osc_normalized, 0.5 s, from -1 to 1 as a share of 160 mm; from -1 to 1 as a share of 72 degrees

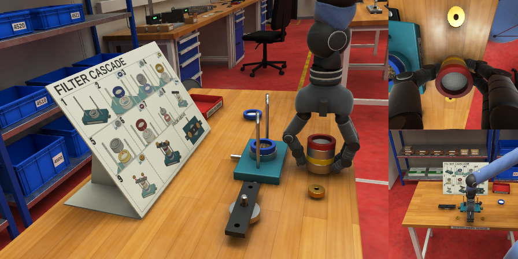R 693 -23 868, 0 0 -100, -87 49 0, 51, tips 0 -38 176, 15 36 178, -15 36 178. Base. Camera 1040 574 1254, -11 -90 -41, -98 16 -9

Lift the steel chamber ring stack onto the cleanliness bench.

[0.003, 0.003, 0.229, 0.001, 0.002, -0.009, 0.06, 0.000, -0.061, 0.002, 0.000, 0.062, 0.001, 0.000, 0.072, 0.001, 0.000, 0.000, 0.000]
